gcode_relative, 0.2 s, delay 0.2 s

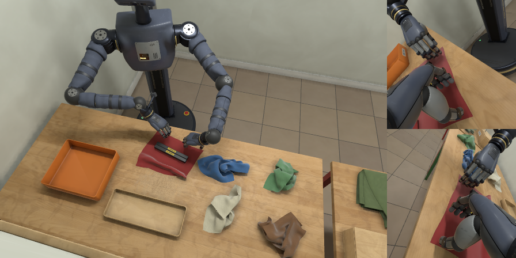R 441 29 44, 0 0 -100, 58 82 0, 58, tips 15 11 124, 21 83 125, 4 83 125, -13 84 122, -27 86 109. L 557 201 42, 0 0 -100, 57 82 0, 58, tips 15 -11 124, 21 -83 125, 4 -83 125, -13 -84 122, -28 -85 109. Base. Camera 1194 135 1219, -53 5 -85, 11 99 -1

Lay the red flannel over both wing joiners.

T1 G91 G1 X0.2 Y-1.2 Z-9.0 A-0.5 B0.1 C0.0 S57.6
T2 G91 G1 X2.5 Y-1.1 Z-9.2 A0.0 B0.0 C0.0 S57.7
